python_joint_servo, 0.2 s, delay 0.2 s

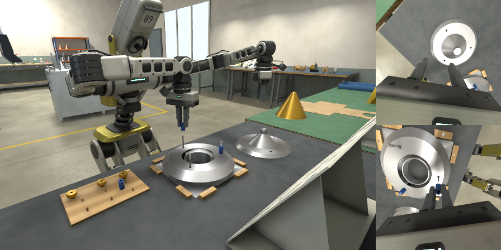R joints 104 18 -94 98 -76 89 -25, 398 -13 970, 0 0 -100, -97 -26 0, 15. L joints 107 49 -95 68 -82 102 -126, 523 362 1022, 0 0 -100, 58 -82 0, 53. Torso joints 356. Base. Camera 911 -529 1224, -65 69 -34, 73 68 -1
right.servo_j([1.822, 0.306, -1.633, 1.718, -1.333, 1.552, -0.430])
right.gripper.move(0.015)
left.servo_j([1.873, 0.862, -1.659, 1.189, -1.439, 1.772, -2.196])
left.gripper.move(0.053)
torso.move(0.356)
base.move(0.000, 0.000, 0.000)

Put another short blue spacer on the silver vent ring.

right.servo_j([1.779, 0.310, -1.665, 1.734, -1.380, 1.514, -0.424])
right.gripper.move(0.000)
